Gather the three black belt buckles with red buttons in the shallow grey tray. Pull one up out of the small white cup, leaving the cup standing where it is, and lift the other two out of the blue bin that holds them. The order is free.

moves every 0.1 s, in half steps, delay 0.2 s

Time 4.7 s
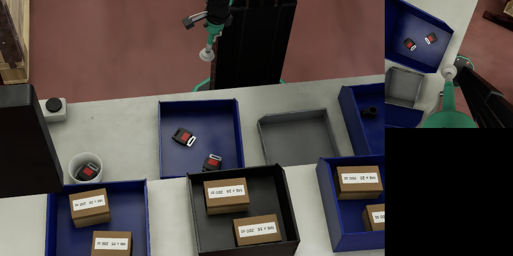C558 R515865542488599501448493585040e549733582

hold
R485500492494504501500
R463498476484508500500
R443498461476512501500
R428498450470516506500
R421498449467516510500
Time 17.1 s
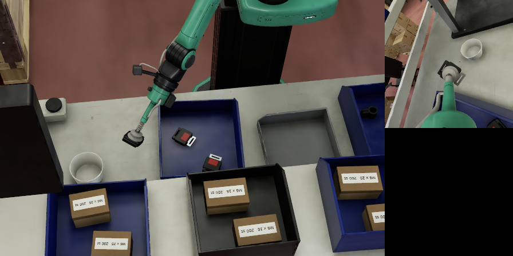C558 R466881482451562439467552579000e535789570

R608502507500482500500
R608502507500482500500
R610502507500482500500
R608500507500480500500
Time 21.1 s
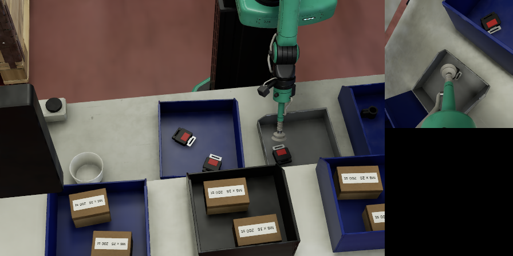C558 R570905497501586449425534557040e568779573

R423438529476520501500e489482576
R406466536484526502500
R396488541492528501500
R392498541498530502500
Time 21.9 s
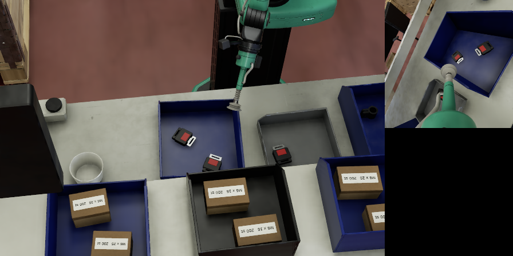C558 R535887511479570432444548567040e563771596

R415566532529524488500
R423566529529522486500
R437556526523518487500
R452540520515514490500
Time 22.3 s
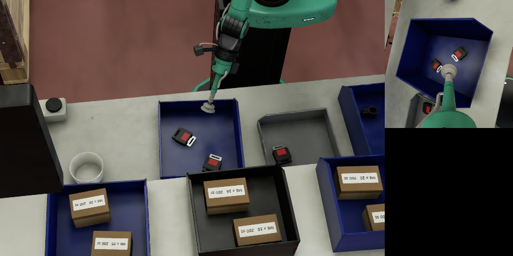C558 R515900519474584453463536586040e555774588

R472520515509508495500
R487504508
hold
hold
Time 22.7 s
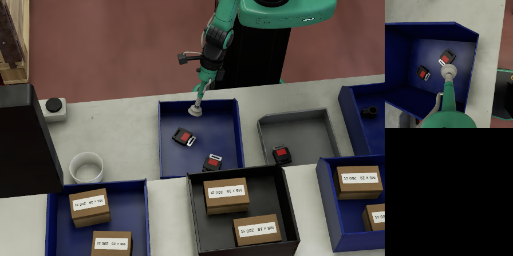C558 R507908522476590464472529592040e547779581

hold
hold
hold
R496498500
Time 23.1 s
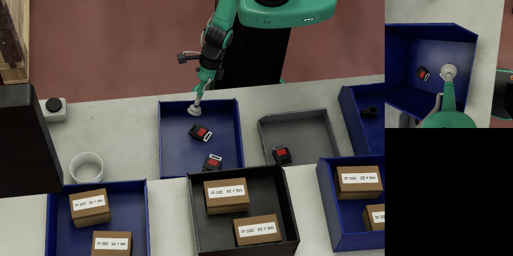C558 R507908522476590464472529592040e547779581

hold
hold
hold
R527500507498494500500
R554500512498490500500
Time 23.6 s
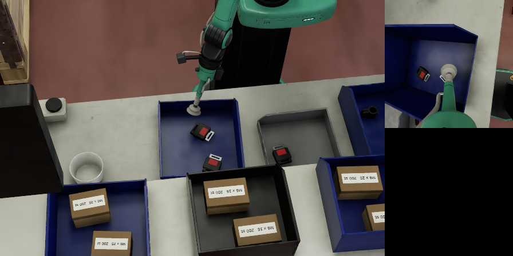C558 R506907522475590464472529592040e547779581

R560500513500488500500
R552500510500490500500
R531502504500494500500
hold
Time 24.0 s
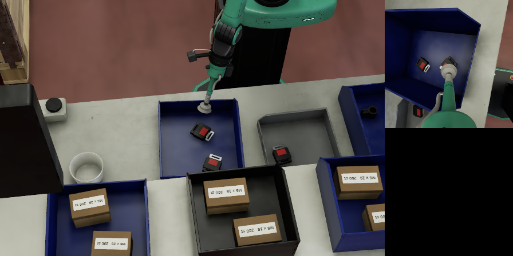C558 R516907524478590462466529589040e550777583

R502500498
hold
hold
hold
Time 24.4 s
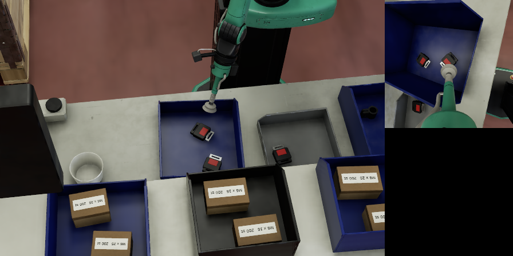C558 R518908524478590462465529589040e552777583

hold
R500500500
R502500500
hold
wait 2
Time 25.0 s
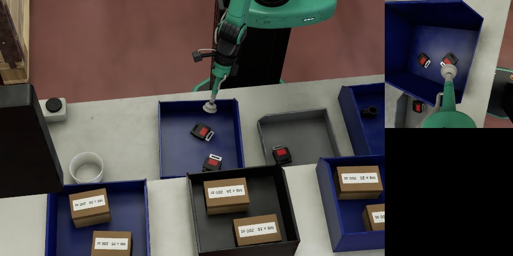C558 R519908524478590462465529589040e552777583

R493520491505500495500
R485540480513500492500
R479552472517500492500
R478554470515500492500
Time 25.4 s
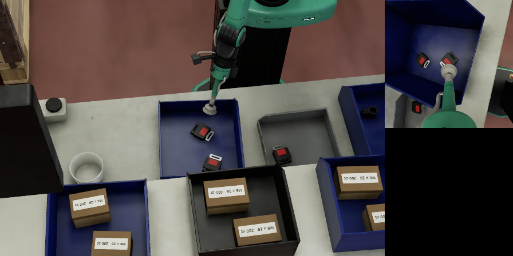C558 R518911523480591464465527590040e551778582

R483550474513500492500
R487544479509500493500
R490534485506500497500
R493524491502500500460
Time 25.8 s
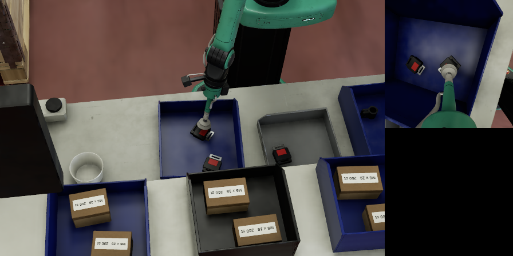C558 R514921517486596475467519592040e544786570

R495518491
R495516495
R498510496
hold
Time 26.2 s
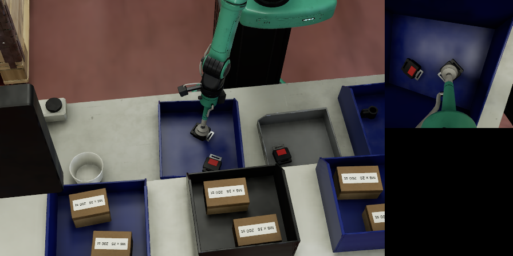C558 R512927514487596476467518593000e541792565

hold
hold
hold
hold
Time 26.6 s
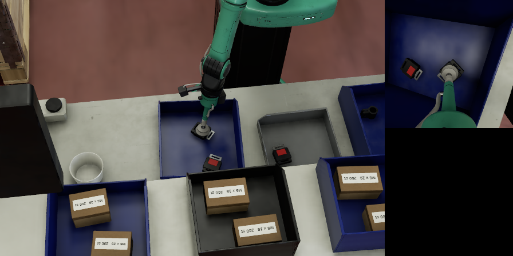C558 R513927515487596477467518593000e541793564

hold
R502474502493498505500
R508440503487498508500
R516410502477496513500
R522400501472494515500
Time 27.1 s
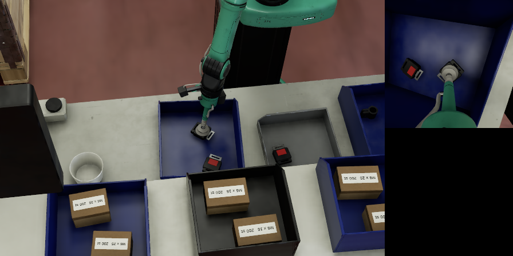C558 R513926514486596475466519592000e541792565

R526398501468492516500
R530396496468492516500
R536400496468490516500
R544406497469488514500
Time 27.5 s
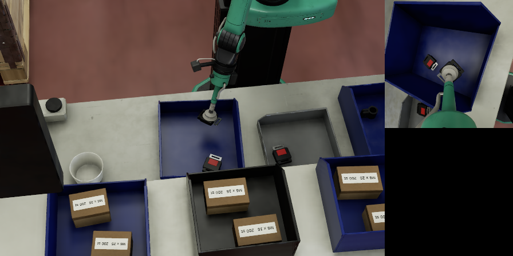C558 R519905515478587457460533586000e552778581

R560422497473484511500
R580442496481480508500
R594470497490474503500
R604490496498470500500
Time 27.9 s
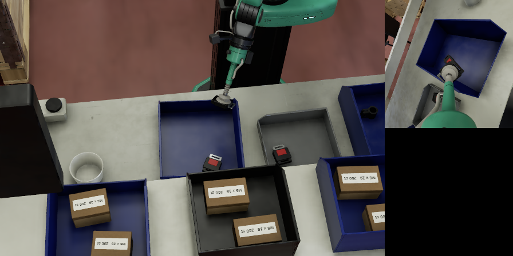C558 R527886516475575438451545575000e563770600

R608502497502468498500
R610508497504468498500
R606524497506468499500
R602542498510468499500
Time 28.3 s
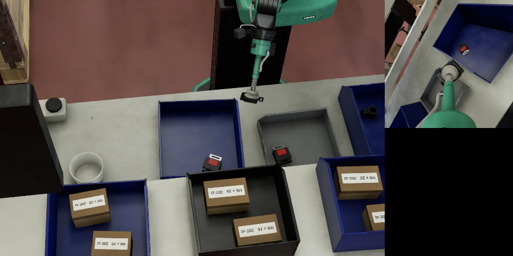C558 R551880516488571430435547559000e567769608

R597558498512470499500
R589568499514472500500
R583576500514474502500
R576576499514478502500
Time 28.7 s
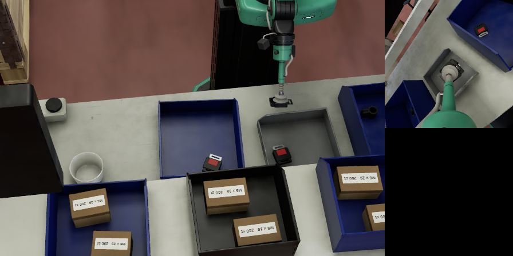C558 R573888516503575434423544547000e568770602

R560566499512482501500
R544550501508486501500
R522526499
R506508499500498500500
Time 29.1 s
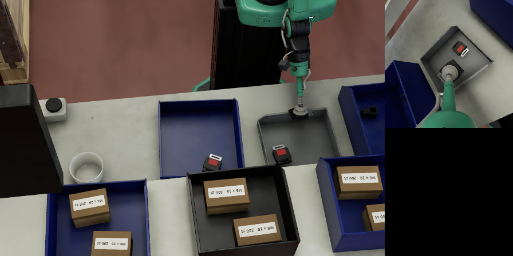C558 R587901516511582443416538539000e573776586

hold
hold
hold
hold
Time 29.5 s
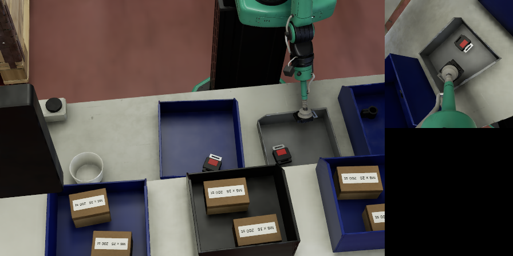C558 R592906516514583446414537535000e575777583

R499502494
R497502494
R497502494
hold
hold
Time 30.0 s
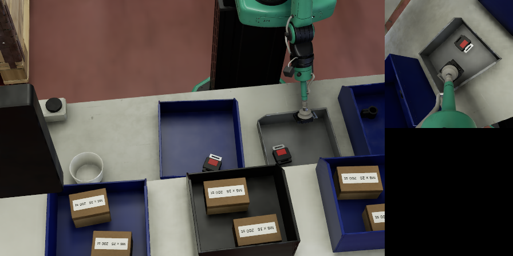C558 R592906516514583446414537536000e575777582

hold
R502520496508500503500
R503542496519500508500
R503558494527500509500
R501564494531500508500
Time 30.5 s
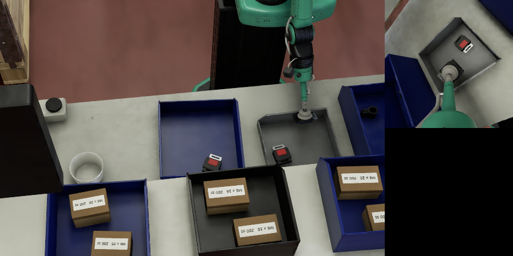C558 R592908515514585448414536536000e575778581

R498560496529500509500
R496552498525500507500
R494540499517500504500
R492530499508500503530
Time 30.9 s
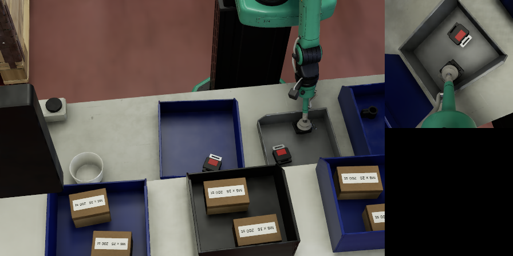C558 R593921515508595469412522543000e579785569

R494518499
hold
hold
hold
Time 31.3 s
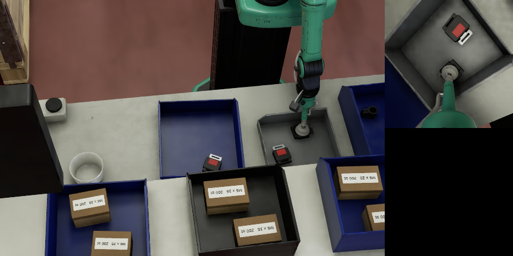C558 R593927515506597477412516544040e580790563

hold
R489470505496502498500
R481438506492504497500
R468418500479508494500
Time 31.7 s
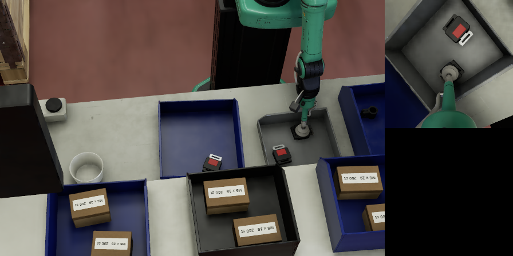C558 R593928514506597477412516544040e580790563

R453414496471512493500
R446414490467516494500e467452578
R444414487465516494500e469460578
R438418487465516496500e473468578
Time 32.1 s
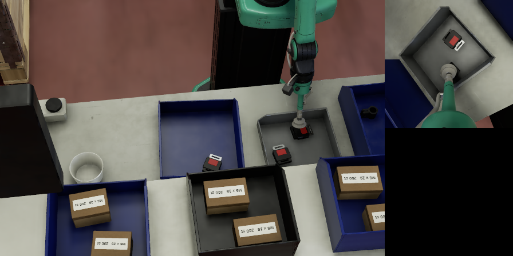C558 R587912515507593463415525546040e575779577

R432420488467518496500e477476575
R421426483468522498500e482484565
R411440480472526499500e487492546
R397464478482528502500e488498516
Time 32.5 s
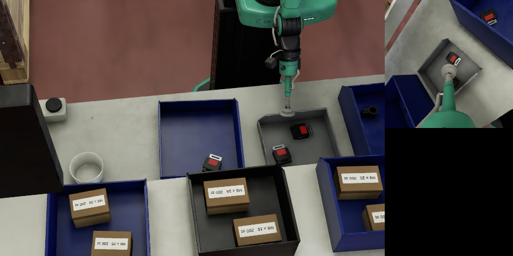C558 R574895512505580440422540548040e569772594

R388484475492530503500e487502490
R386496473498530502500e483506476
R386504475504530500500e478508468
R395520478514526496500e472510455
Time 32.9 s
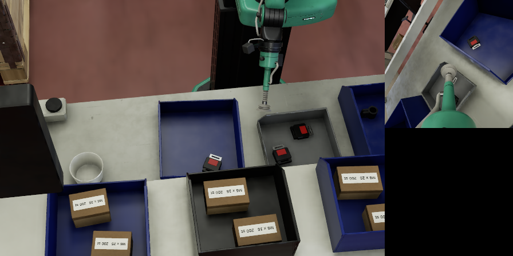C558 R554886508492571430432547556040e566771598

R405540483524522495500e467516440
R430568488529516492500e463528426
R459586493533510490500e464538420
R478582499529506490500
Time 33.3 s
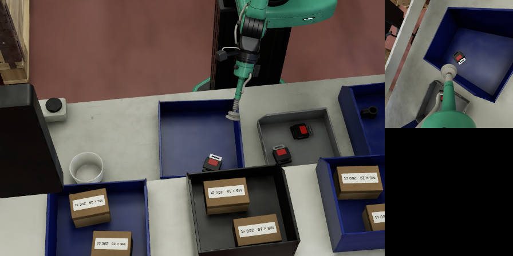C558 R534889504482576437444544570040e560773589

R488562501521502493500
R495532505512500497500
hold
R498498502
